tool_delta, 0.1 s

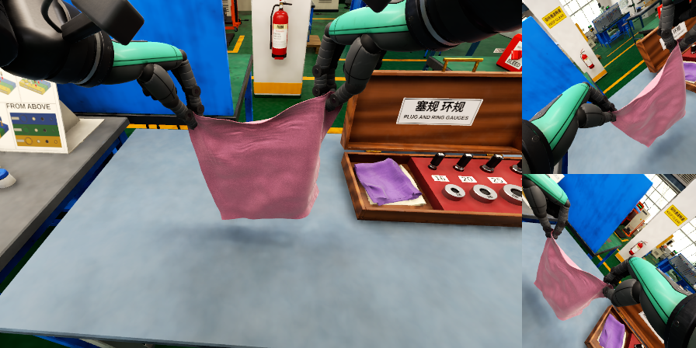R 92 145 290, -9 97 24, -36 -26 90, 0, tips 15 44 122, 24 53 125, 6 52 123, -11 43 56, -22 42 51. L -105 177 305, 22 96 19, -30 25 -92, 0, tips 15 -42 126, 24 -51 126, 9 -51 127, -10 -43 56, -22 -42 51. Base. Head 4 36. Camera 443, -1 70 72, 100 1 0

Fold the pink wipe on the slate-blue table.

R500497504500498507500t502511496i498494498m499496498r500500500l501500500 L499500493500494502500t502477491i498509497m497512494r499500500l501501500 B500500500
